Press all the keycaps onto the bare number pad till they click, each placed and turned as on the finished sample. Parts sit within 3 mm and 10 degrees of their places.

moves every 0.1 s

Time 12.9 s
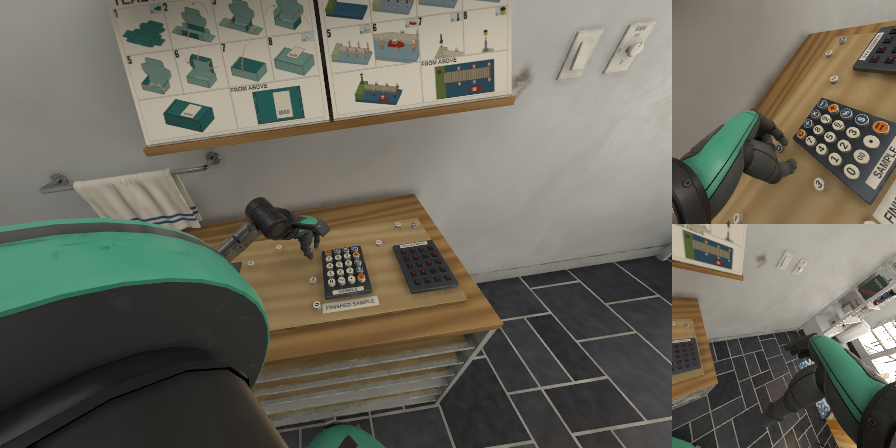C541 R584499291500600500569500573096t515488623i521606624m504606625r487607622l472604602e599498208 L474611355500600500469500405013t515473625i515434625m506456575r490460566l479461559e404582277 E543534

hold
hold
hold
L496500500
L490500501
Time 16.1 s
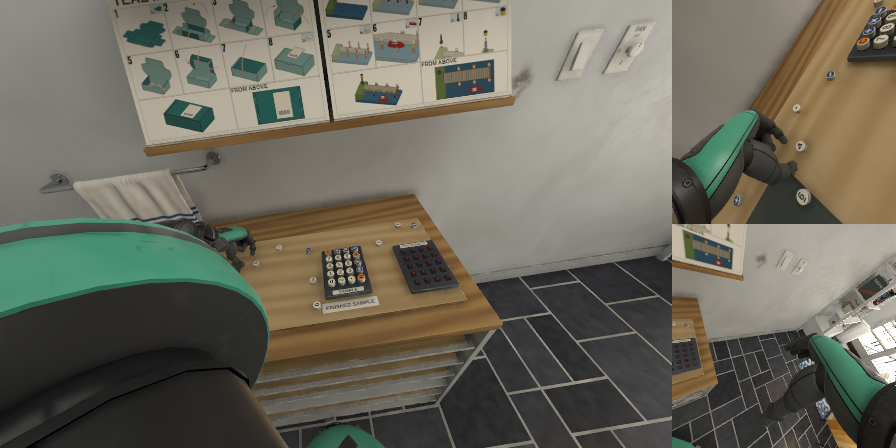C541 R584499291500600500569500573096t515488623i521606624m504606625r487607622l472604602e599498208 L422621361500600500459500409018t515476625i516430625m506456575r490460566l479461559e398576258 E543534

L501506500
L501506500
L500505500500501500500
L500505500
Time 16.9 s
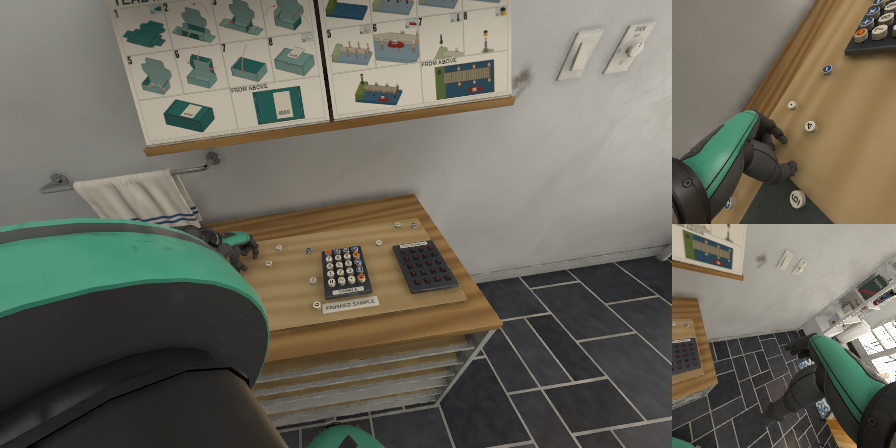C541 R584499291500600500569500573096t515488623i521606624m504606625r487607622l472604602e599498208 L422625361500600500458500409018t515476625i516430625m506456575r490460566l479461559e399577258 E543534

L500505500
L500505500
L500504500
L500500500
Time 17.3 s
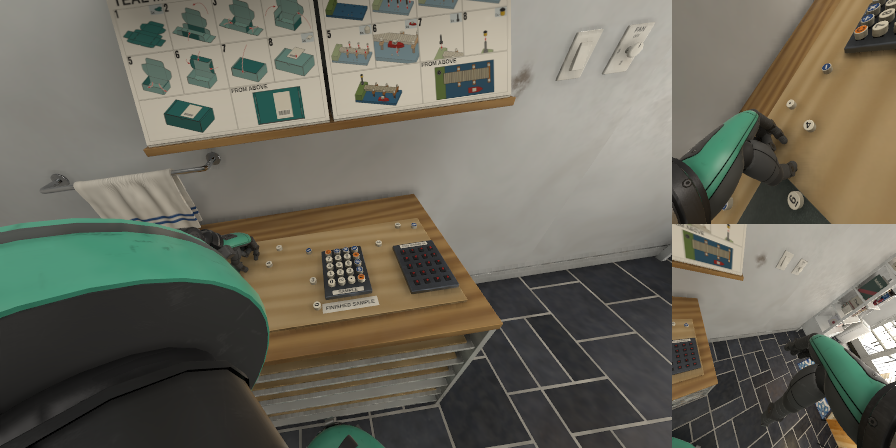C541 R584499291500600500569500573096t515488623i521606624m504606625r487607622l472604602e598498208 L422627361500600500458500409018t515476625i516430625m506456575r490460566l479461559e399578258 E543534

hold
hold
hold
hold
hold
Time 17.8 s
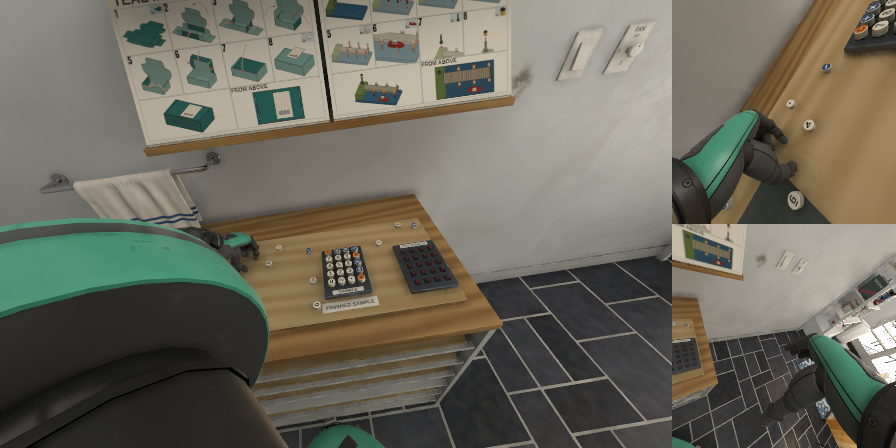C541 R584499291500600500569500573096t515488623i521606624m504606625r487607622l472604602e599498208 L422627361500600500458500409018t515476625i516430625m506456575r490460566l479461559e399578258 E543534

L500493500
L499485499
L496479498
L492479496501499500500
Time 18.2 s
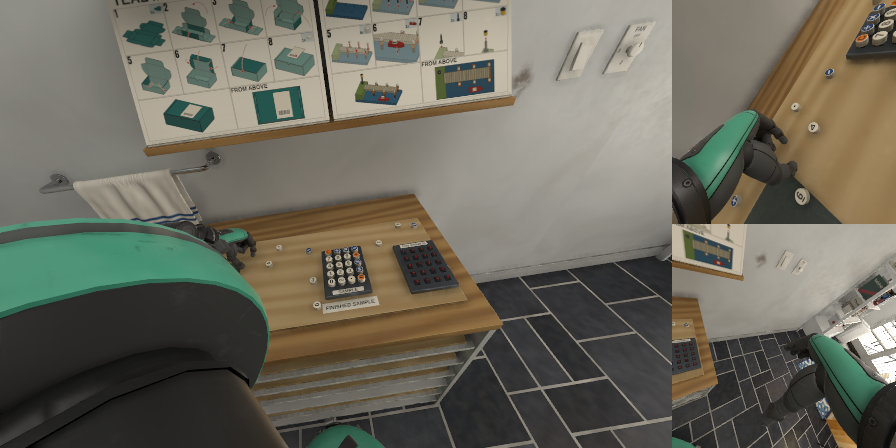C541 R584499291500600500569500573096t515488623i521606624m504606625r487607622l472604602e599498208 L421621361500600500458500409018t515476625i516430625m506456575r490460566l479461559e398577257 E543534

L492484497
L493492497
L496497499
hold
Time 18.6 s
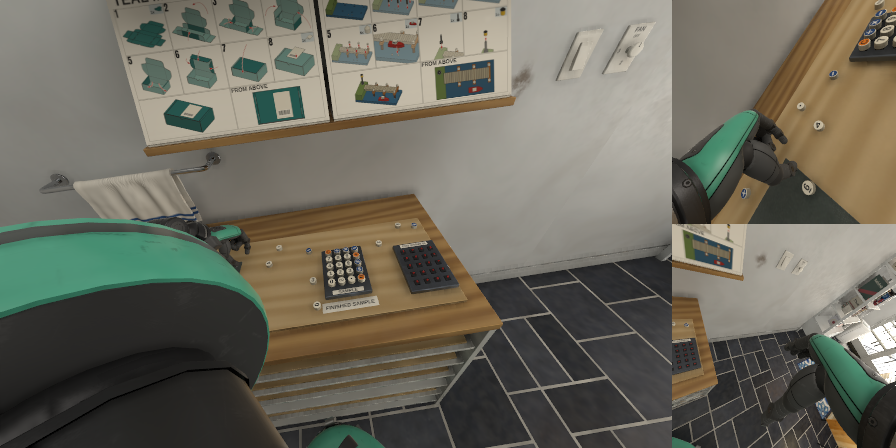C541 R584499291500600500569500573096t515488623i521606624m504606625r487607622l472604602e599498208 L419618360500600501459501409018t515476625i516430625m506456575r490460566l479461559e398576256 E543534

hold
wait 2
L503499502500501500500t500498500i500501500
L508497507500502500500t501489498i501509498m500500498r500500499
L520494517500504500500t500497500i500502500m500500499r500501500
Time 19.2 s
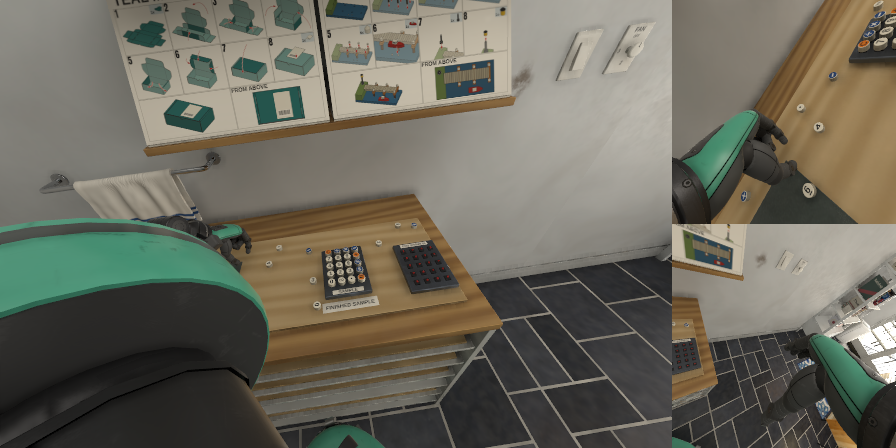C541 R584499291500600500569500573096t515488623i521606624m504606625r487607622l472604602e599498208 L420617361500600501458501409014t515473624i516432625m506456574r490460566l479461559e397576258 E543534

L531492526500506500500t500494499i500505499r499500500
L536495532500507500500t501484495i501514496m500500498r500500498l500500498
L535499531500507500500t500498500i500501500m500500501r500499500l501500500
L525504523t499507502i499495502r500500501
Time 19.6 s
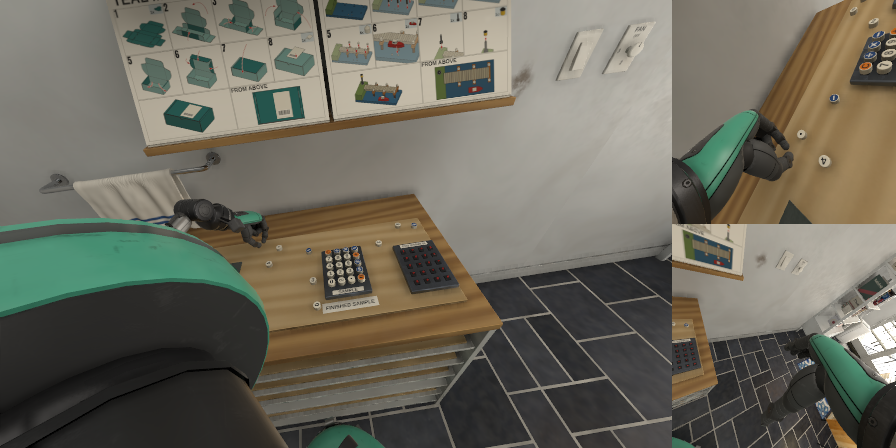C541 R584499291500600500569500573096t515488623i521606624m504606625r487607622l472604602e599498208 L433615372500600500450500413000t516461622i516443623m506457573r490460565l479461558e397575272 E543534

L515506513500502500500t499512503l500500501
L506505504500501500500
L502502501
hold
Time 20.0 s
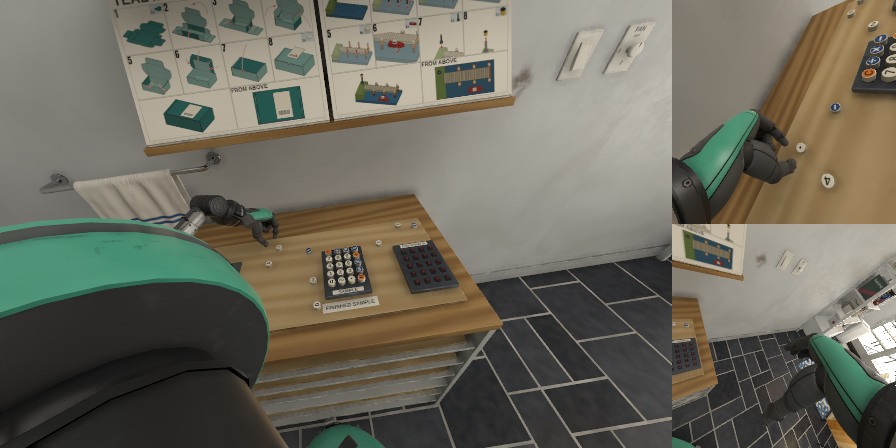C541 R584499291500600500569500573096t515488623i521606624m504606625r487607622l472604602e599498208 L437617376500600500448500415012t515472624i515434626m506456574r490460566l478461559e398575277 E543534

hold
hold
Lt500502500i500498500
L501501500t500504500i500496500
L503503500
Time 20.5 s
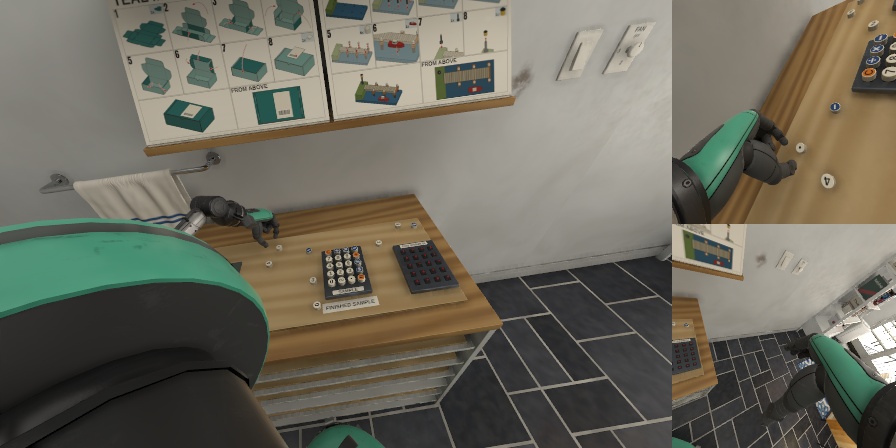C541 R584499291500600500569500573096t515488623i521606624m504606625r487607622l472604602e599498208 L438618376500600500448500415016t515475624i515432626m506456574r490460566l478461559e398575277 E543534

L504504501
L504504501
L503504501
L504505501
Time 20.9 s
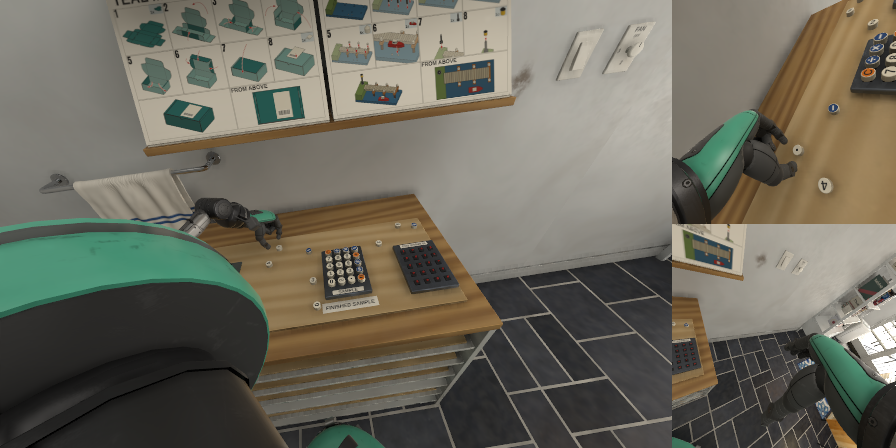C541 R584499291500600500569500573096t515488623i521606624m504606625r487607622l472604602e599498208 L439620376500600500448500415018t515477625i515430626m506456574r490460566l478461559e399575277 E543534

L504505501
L504504501
L502504501
L502505501
